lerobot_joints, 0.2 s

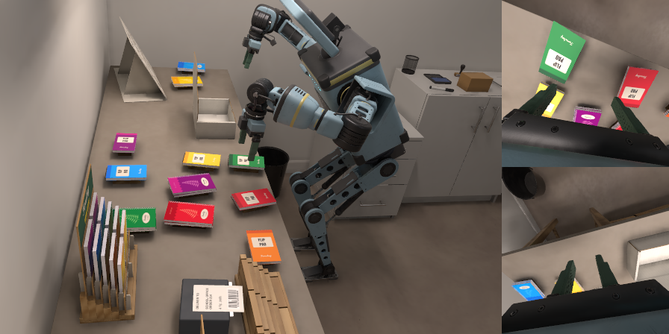R joints 153 62 -93 127 -76 95 -113, 426 -266 180, 22 1 -97, 2 100 1, 38. L joints 139 66 -91 97 94 -97 38, 529 414 132, 11 1 -99, -13 99 -1, 102. Torso joints 311. Base. Camera 807 1685 882, -19 -82 -53, -98 17 10
{"right_j1.pos": 153.4, "right_j2.pos": 62.3, "right_j3.pos": -92.6, "right_j4.pos": 127.1, "right_j5.pos": -75.8, "right_j6.pos": 94.9, "right_j7.pos": -113.3, "right_grip.pos": 35, "left_j1.pos": 139.3, "left_j2.pos": 66.3, "left_j3.pos": -91.1, "left_j4.pos": 97.1, "left_j5.pos": 94.4, "left_j6.pos": -97.1, "left_j7.pos": 38.4, "left_grip.pos": 92, "t1.pos": 310.7, "forward.pos": 0.0, "left.pos": 0.0, "turn_left.pos": 0.0}

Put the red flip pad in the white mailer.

{"right_j1.pos": 153.4, "right_j2.pos": 62.2, "right_j3.pos": -92.6, "right_j4.pos": 127.0, "right_j5.pos": -75.9, "right_j6.pos": 95.0, "right_j7.pos": -113.3, "right_grip.pos": 35, "left_j1.pos": 138.5, "left_j2.pos": 69.6, "left_j3.pos": -90.2, "left_j4.pos": 90.2, "left_j5.pos": 93.5, "left_j6.pos": -101.1, "left_j7.pos": 30.1, "left_grip.pos": 92, "t1.pos": 310.8, "forward.pos": 0.0, "left.pos": -0.1, "turn_left.pos": 0.0}
